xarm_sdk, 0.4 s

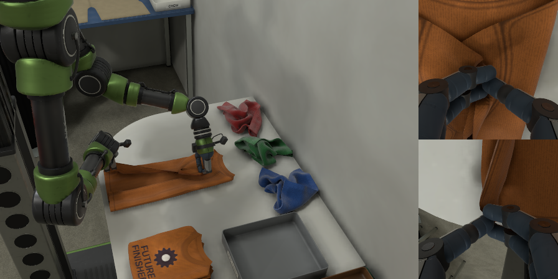R 170 103 58, 5 28 -96, 1 -96 -28, 0, tips 0 -3 141, 12 3 145, -12 5 145. L 482 2 30, 1 -1 -100, 3 -100 1, 0, tips 0 3 141, 12 -1 143, -12 -7 145. Base. Camera 147 -1087 1152, 23 72 -65, 95 -30 0
right.set_servo_cartesian([169.8, 102.7, 57.5, -163.8, -3.0, -0.3])
right.set_gripper_position(0)
right.move_thumb(0.0, -3.1, 141.5)
right.move_index(11.5, 3.4, 144.6)
right.move_middle(-11.5, 4.7, 144.6)
left.set_servo_cartesian([481.6, 1.8, 29.5, 179.4, -0.3, 2.0])
left.set_gripper_position(0)
left.move_thumb(0.0, 2.5, 141.3)
left.move_index(11.5, -0.7, 143.0)
left.move_middle(-11.5, -6.6, 144.7)
base.move(0.0, 0.0, 0.0)

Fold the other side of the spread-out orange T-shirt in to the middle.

right.set_servo_cartesian([170.4, 60.2, 38.1, -167.0, -1.8, -0.2])
right.move_thumb(0.0, 18.4, 127.6)
right.move_index(11.5, -16.0, 133.6)
right.move_middle(-11.5, -14.8, 133.8)
left.set_servo_cartesian([481.5, 1.9, 29.4, 179.4, -0.3, 2.0])
left.move_thumb(0.0, -18.0, 127.5)
left.move_index(11.5, 13.8, 134.4)
left.move_middle(-11.5, 13.7, 134.1)
base.move(0.0, -0.1, 0.0)
